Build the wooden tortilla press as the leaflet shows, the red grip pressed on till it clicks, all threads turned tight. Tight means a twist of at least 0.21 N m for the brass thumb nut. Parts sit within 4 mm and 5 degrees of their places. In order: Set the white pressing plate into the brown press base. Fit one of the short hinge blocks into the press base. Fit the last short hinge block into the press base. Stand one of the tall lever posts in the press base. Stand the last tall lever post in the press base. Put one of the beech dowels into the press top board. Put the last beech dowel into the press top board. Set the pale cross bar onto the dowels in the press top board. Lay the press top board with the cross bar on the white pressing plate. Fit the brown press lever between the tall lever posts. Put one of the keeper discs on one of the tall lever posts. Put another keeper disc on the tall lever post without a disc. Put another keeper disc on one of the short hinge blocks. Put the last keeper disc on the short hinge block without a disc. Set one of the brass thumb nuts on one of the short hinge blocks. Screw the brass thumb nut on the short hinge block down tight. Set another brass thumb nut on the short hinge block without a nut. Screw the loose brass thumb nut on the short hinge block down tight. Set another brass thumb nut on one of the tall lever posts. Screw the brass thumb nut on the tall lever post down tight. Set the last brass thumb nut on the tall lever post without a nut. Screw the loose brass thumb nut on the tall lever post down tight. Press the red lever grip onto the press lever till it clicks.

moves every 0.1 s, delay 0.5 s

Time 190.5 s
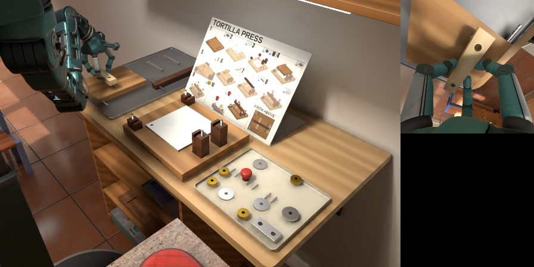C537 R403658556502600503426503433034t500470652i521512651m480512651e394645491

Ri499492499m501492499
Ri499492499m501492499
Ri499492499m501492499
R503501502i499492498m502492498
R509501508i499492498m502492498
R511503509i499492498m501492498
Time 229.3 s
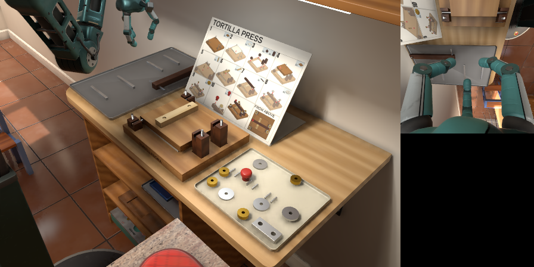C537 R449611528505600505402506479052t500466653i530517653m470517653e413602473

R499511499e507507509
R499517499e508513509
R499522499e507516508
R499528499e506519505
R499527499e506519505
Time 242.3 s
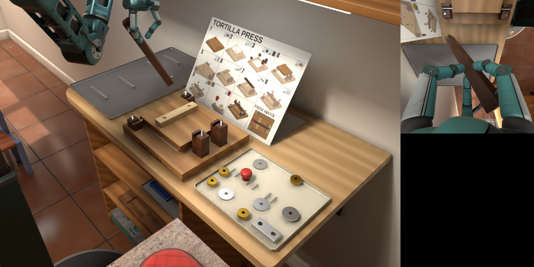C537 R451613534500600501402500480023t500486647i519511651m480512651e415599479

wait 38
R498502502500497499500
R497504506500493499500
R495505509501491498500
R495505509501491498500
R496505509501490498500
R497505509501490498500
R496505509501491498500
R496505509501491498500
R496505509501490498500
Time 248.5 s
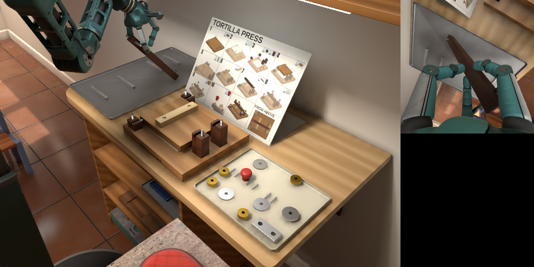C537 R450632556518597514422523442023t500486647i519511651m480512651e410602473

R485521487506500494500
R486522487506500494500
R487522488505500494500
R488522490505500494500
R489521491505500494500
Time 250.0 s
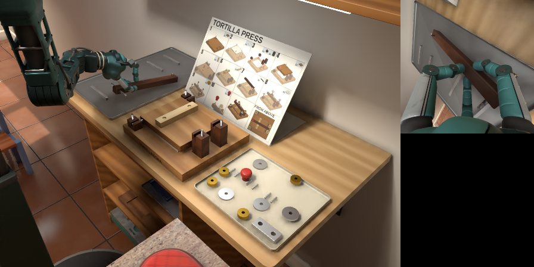C537 R436662544546580539435560453023t500486647i519511651m480512651e401611446

R497507498501500498500
R498506498
R498505498501500499500
R498505498501500499500
R498504498501500499500
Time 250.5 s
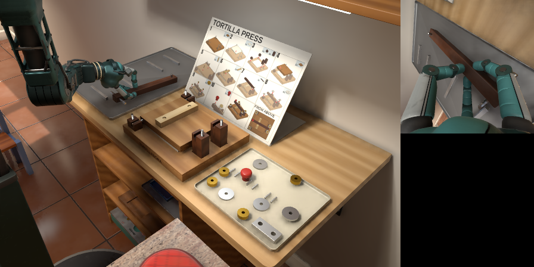C537 R435668543550576542438565456023t500486647i519511651m480512651e400611447

hold
R499502498
hold
hold
hold
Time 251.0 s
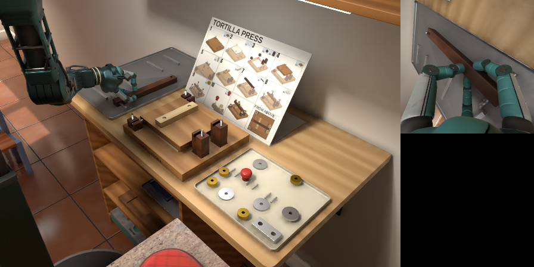C537 R434671542552574543440568457023t500486647i519511651m480512651e400611448

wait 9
Ri488493494
Rt500495502i494497497m508495496
Rt500486505i504502501m498501500
Rt500481505i511506502m491505501
Ri511507502m491505501
Rm492505501
R498499499i504502501m497502501
hold
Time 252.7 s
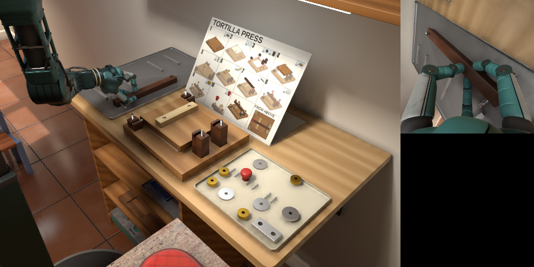C537 R434671542552573544440568458025t500483648i519511650m479512651e400610449

Ri502501501
R499500499i502501501
hold
hold
Ri502501500
Ri503502500
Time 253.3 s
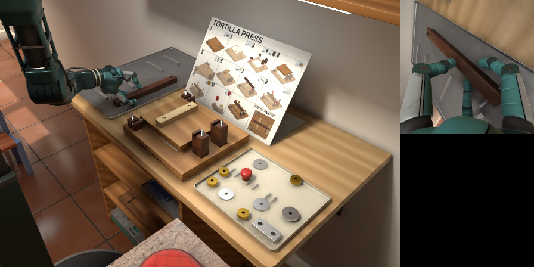C537 R434671542552573544440568457051t500466652i529517652m470517653e400610449

R499499499
R499493499
R499487499500501500500i502501501
R500484500499502503500i499499500
R503485502497505507500
R508490505493509514500
R512494508489513521500
R515497509487516525500
R515497510486516526500
R514497509486515525500
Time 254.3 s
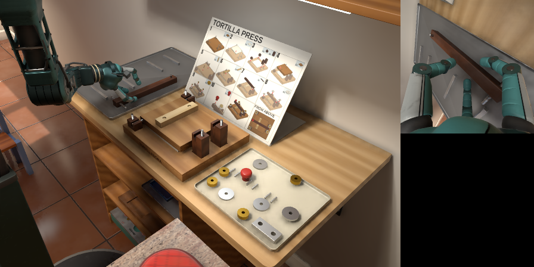C537 R435667542551575542438567458054t500466652i532518653m470517653e400611447

R513497507488514523500
R509498504491511518500
R505498501494507511500
R502499499496504506500
R500499498498502503500
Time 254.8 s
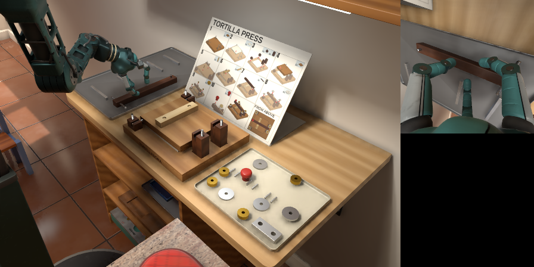C537 R441665546527595517411532466053t500466652i530518652m470517653e403608461

hold
R499500499
hold
hold
hold
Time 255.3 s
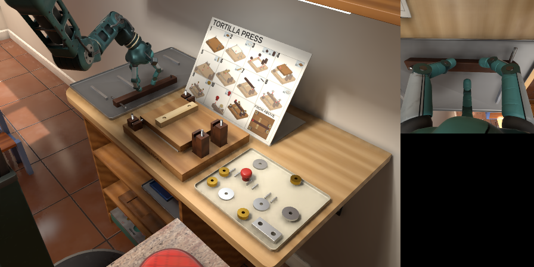C537 R445664548501600500402501480053t500466652i530518652m470517653e410601476

R498501498
R497506498500501500500
R496512499
R497516499500501500500
R498516498
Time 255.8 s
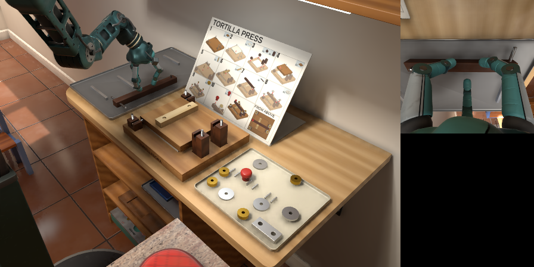C537 R445664548500600500402500480053t500466652i530518652m470517653e411601477

R499514497
R499510498
R499505498
hold
hold
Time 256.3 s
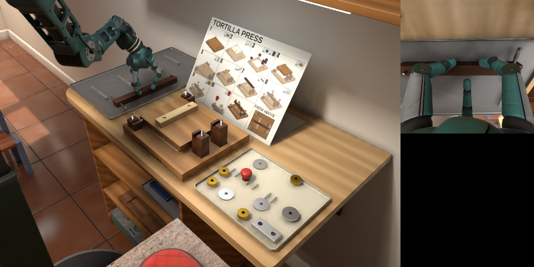C537 R444669548500600500402500482053t500466652i530518652m470517653e411600478

Rt500502500i498499500m503498500
Rt500508500i493496500m508495500
Rt500512500i490494500m511494500
Ri491495500m505497499
Rt500499500i495497500m500500499
Rt500503499i497498499m506496498
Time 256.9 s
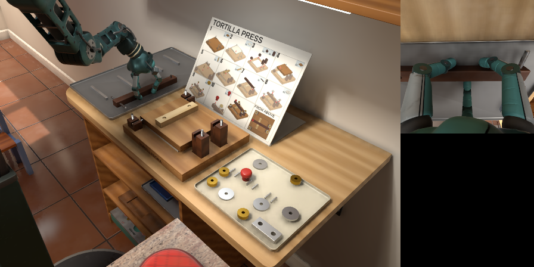C537 R444673548500600500402500482052t500466652i530517652m470517653e411599479

Rt500508497i492495496m515491495
R499499498t500514495i485491492m520488492
hold
Rt500507497i490494495m518490492
Ri493496497m517490492
Ri493497497m518490492
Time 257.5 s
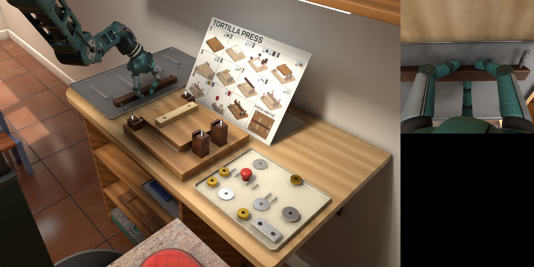C537 R444673548500600500402500482037t500474653i522513653m475515653e411599479

Ri493497497m519490492
R499498498i493497497
R499491498i493498497
R499484498i493498497
R499482498i493498497m519490491
R499483498i492499498m519490491
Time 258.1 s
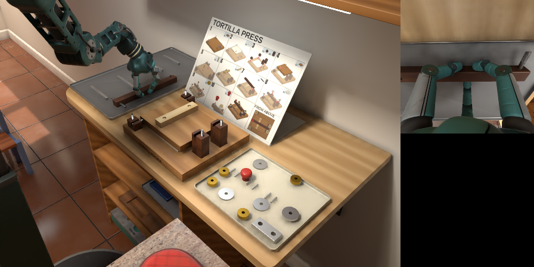C537 R444673548500600500402500482030t500480651i518510651m475515654e411599479

R499488498t500506498i491498497m521488490
Rt500508497i489497496m523488489
Rt500509496i487496494m524487488
Ri487497495m524487488
Ri487497495m524487488
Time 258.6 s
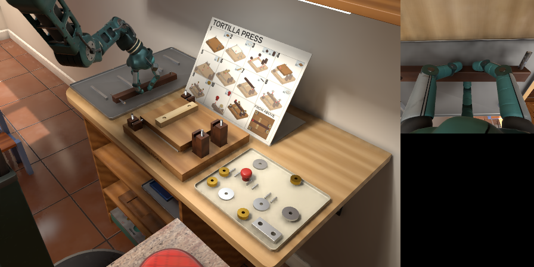C537 R444669548500600500402500482030t500480651i518510650m475515654e411600478

R498498498i487498495m524487488
Ri487498495m525487488
R498498498501501500500i487499495m525487487
R498497499502507500500i487499495m525487487
R497496500504514500500t499507497i487499495m525487487
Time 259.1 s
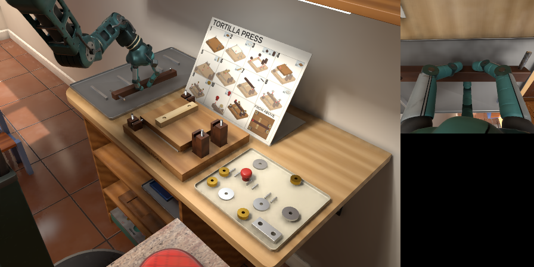C537 R444666548500600500402500482029t500481651i517510651m475515654e410600477

R496494502505520500500t499507497i487500495m525487487
R495492503505524501500t499507497i487500495m525487487
R495491503506526501500t499507497i487500496m525487487
R494492503506527501500t499507497i488500496m525487487
R494492503505527501500t499507497i488501496m525487487
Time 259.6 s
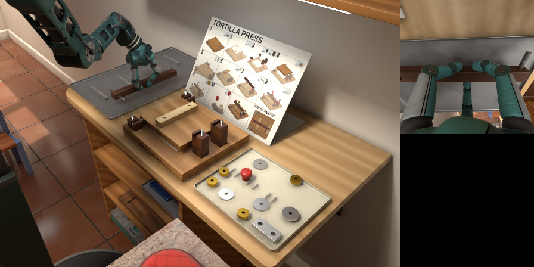C537 R444665548499600501401500485029t500481651i517510651m475515654e410600478

R493492504504526502500t499507497i488501496m525487487
R493492503504526502500t499506497i488501496m525487487
R493492503503527501500t499506498i488501496m526487487
R495493503503527501500t499506498i488501496m526487487
R496494502503527501500t499506497i488501496m526487486
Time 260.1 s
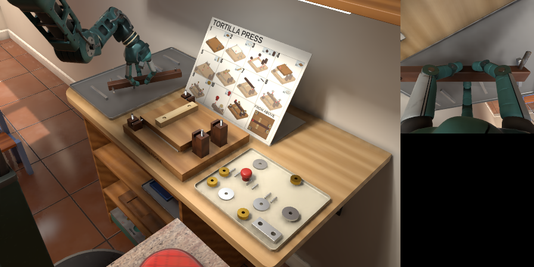C537 R442662551501599511404498527029t500481651i517510651m475515653e410598481

R499496500503527502500t499507497i488501496m526487486
R502498499503527502500t499506497i488501496m526487486
R503499498503527503500t499506497i488501496m526487486
R503499497503527503500t499506497i488501496m526487486
R502497498504527503500t499506497i488501496m526487486
